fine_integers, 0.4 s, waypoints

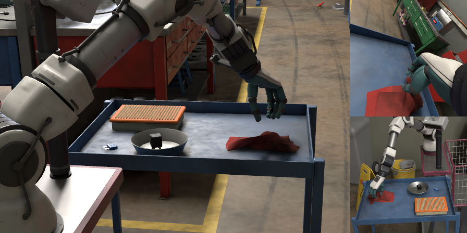R 678 569 66, 7 -11 -99, 68 73 -3, 29, tips 15 25 124, 21 69 125, 4 69 125, -13 69 122. Camera 727 -925 576, -18 93 -32, 98 18 -3
67778,56870,6593,11009,28244,-1164,2889,1505,2486,12410,2065,6896,12549,385,6854,12478,-1271,6914,12164

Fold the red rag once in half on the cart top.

66670,56099,6114,14949,25972,-1433,2912,1516,2462,12412,2063,6902,12547,387,6860,12475,-1269,6919,12160
